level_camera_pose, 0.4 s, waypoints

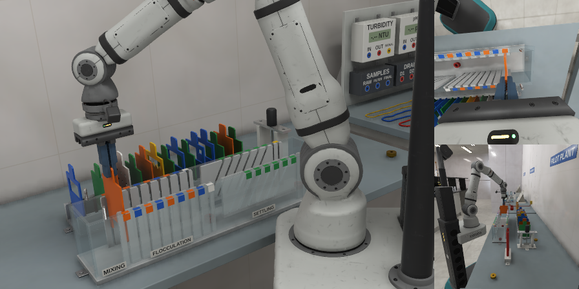R -254 406 982, 0 100 0, -83 0 -55, 3. Base. Camera 1422, -2 35 94, 100 7 0
R437602495500600500417500445003 B500500500

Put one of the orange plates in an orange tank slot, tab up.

R437614495499600500417499445000
